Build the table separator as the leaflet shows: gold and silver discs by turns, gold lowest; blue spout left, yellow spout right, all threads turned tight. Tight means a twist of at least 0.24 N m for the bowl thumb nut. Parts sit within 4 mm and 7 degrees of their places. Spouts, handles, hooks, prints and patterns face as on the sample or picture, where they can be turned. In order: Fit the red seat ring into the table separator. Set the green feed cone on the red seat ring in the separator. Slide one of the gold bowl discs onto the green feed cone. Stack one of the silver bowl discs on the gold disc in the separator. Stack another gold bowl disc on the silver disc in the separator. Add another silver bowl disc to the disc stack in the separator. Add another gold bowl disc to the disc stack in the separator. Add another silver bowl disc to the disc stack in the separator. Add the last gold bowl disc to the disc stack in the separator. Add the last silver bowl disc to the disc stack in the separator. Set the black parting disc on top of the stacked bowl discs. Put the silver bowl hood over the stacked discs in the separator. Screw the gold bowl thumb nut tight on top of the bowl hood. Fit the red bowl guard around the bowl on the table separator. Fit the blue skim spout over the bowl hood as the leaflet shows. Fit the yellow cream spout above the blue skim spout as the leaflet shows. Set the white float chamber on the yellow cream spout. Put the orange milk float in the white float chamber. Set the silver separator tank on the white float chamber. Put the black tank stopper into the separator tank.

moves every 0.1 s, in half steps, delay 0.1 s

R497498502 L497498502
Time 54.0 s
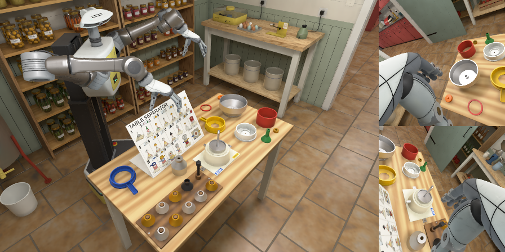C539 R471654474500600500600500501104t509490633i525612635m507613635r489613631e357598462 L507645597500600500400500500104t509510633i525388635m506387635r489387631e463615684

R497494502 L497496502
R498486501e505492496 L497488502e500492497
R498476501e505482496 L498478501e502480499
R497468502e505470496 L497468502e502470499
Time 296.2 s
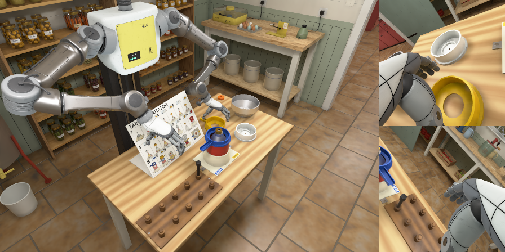C539 R473671430500600500594500467104t508479627i525624628m507625628r489626624e365600417 L539729546500600501400500507104t507522627i525376627m507375628r488375624e544650625

L501530502e497508492
L501528502499500498500e496508495
L500520503i500499500
L500512503t500496501i500503502m500504503r500503503
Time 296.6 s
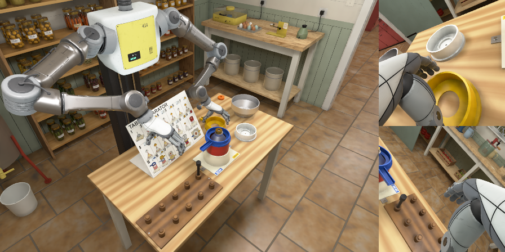C539 R474671430500600500594500467104t508479627i525624628m507625628r489626624e365600417 L539735546500600500400500507104t507522627i525376627m507375628r488375624e543652624

Lt501496502i500504503r500504503
Li500505503m500505503r500505503
L500500500t500496502i500504503m500505503r500506503
Lt500499500i500505503m500505503r500505503
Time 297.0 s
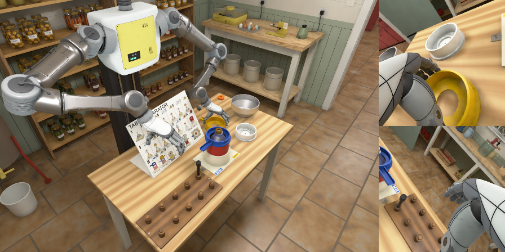C539 R473671430500600500594500467104t508479627i525624628m507625628r489626624e365600417 L539736546500600500400500507104t508518629i524380631m507381632r488381628e543652624

Li500505503m500505503r500504503
Lt500499500i500506503m500505502r500504502
Lt500498501i500501500m500505501r500505502
Lt500498501i500502501m499500500r500506501
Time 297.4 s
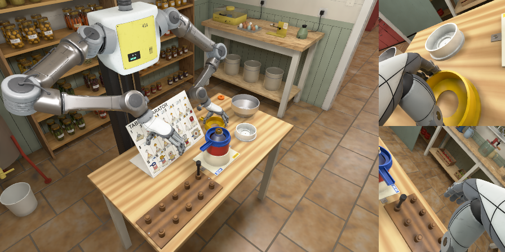C539 R473671430500600500594500467104t508479627i525624628m507625628r489626624e365600417 L539736546501600500400500507104t508518629i525384633m507386634r488386631e543652624

Lt500492502i500505501m500502500
Lt500486503i500509503m500504501
Lt499484504i500511503m500506501r500503501
Lt499486503i500511503m500507501r500504501
L501500502t499487503i499513504
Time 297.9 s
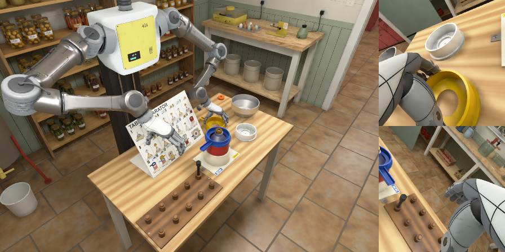C539 R473671430500600500594500467104t508479627i525624628m507625628r489626624e365600417 L539736546500600500400500507104t508514630i525384633m507384634r488388631e543652624

Lt499487502i499512503
Lt499487502
Lt499487502
Lt498488502m500508501
L500498503t498488502r501505501
L500488503499502498500t498488502
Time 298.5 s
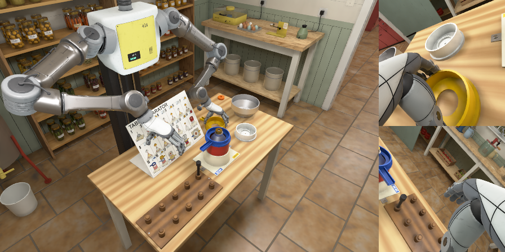C539 R473671430500600500594500467104t508479627i525624628m507625628r489626624e365600417 L539736546500600500400500507104t508514630i525384633m507384634r488388631e543652624

L498472501499508498500t498488502
L499454498500518500500t498488502
L498442494500526500500t498488502
L498434487500532500500t498489502e534448505
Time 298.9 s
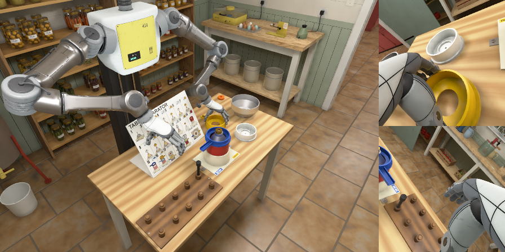C539 R474671430500600500594500467104t508479627i525624628m507625628r489626624e365600417 L539729546500600500401500516104t508514630i525385633m507384634r489388631e546646627

L496430481500534500500t498489501e534446500
L495430472500534500500t498489501e534448495
L494432465500534500500t498489501e532452489
L494432457500536500500t497489501e530454483
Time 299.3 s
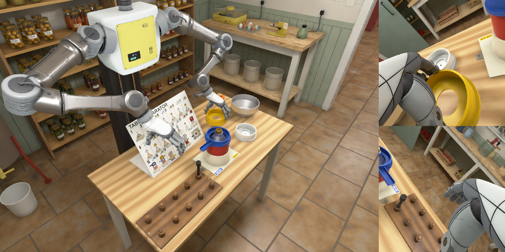C539 R474671430500600500594500467104t508479627i525624628m507625628r489626624e365600417 L539714540501600500409501541104t508514630i525385633m507384634r489388631e553635626

L493434449500536500500t497490501m499509501e530456476
L491434443498534501500t497490501e527460466
L490436435498534501500t497490501e530460459
L491438430500536500500t497490501
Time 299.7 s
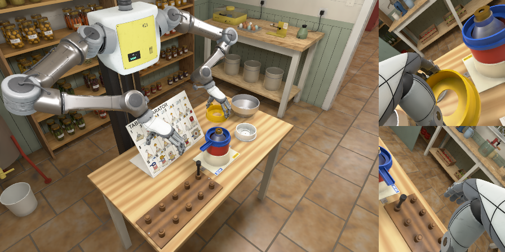C539 R474671430500600500594500467104t508479627i525624628m507625628r489626624e365600417 L537700529501600500423501564104t508514630i525385633m507384634r489388631e560626619

L491440425500536500500t497490501
L491442425500534500500t497490501
L490446428500534500500t497490501
L489444424498534501500t497490501
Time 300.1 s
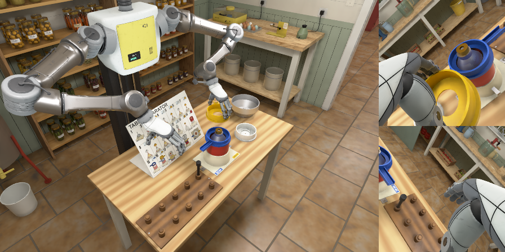C539 R474671430500600500594500467104t508479627i525624628m507625628r489626624e365600417 L536688512501600501443500582104t508514630i525385633m507384634r489388631e565618607

L490446421498534501500t497490501e517454438
L491454425498534501500t497490501e513454436
L491466433498534501500t496490501e509462444
L492478444497534500500t496491501r500506501
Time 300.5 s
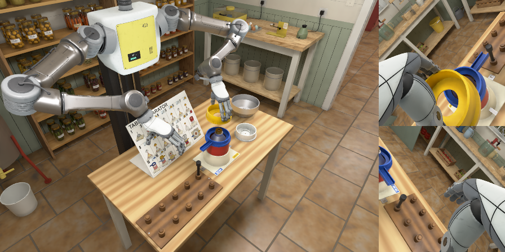C539 R473671430500600500594500467104t508479627i525624628m507625628r489626624e365600417 L534678495500600500466500594104t508514630i525385633m507384634r489388631e568609595

L493490453499534498500t496491501i499512504
L496504464500534500500t496491501m500508501
L497514472498534501500t496490501
L497524482498532501500t496490501i499513503
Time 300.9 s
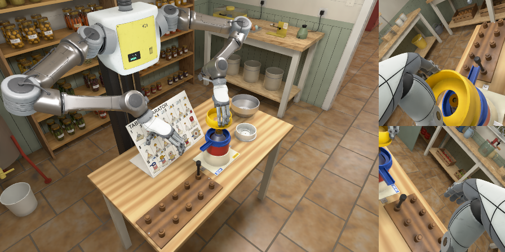C539 R473671430500600500594500467104t508479627i525624628m507625628r489626624e365600417 L533677485500600500492500600104t508514630i525384633m507385634r488389631e569605588

L499528491498528501500t496490501
L499522498499518498500t496490501
L500514503499510498500t496490501
L498506504t496490501
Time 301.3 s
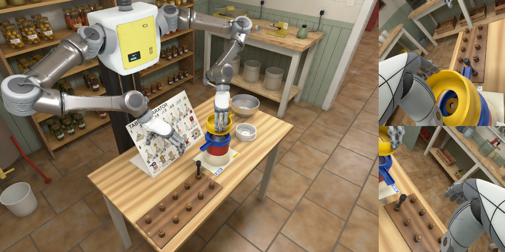C539 R474671430500600500594500467104t508479627i525624628m507625628r489626624e365600417 L533683483501600500510500600104t508514630i525385633m507385634r488389631e568605586

Lt496490501
Lt496490501
Lt496490501
L501502502t496490501
L502508499502500499500t496490501
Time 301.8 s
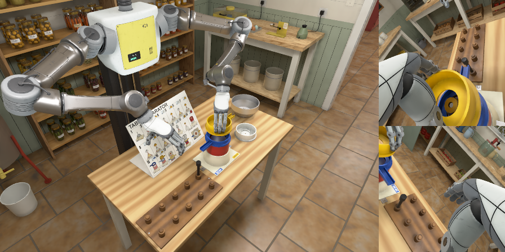C539 R473671430500600500594500467104t508479627i525624628m507625628r489626624e365600417 L533683483501600500511500599104t508515630i525385633m507385634r488389631e568606586

L502518499t496490501
L500534500t496490501
L500542503t496490501e493528490
L500538503t496490501
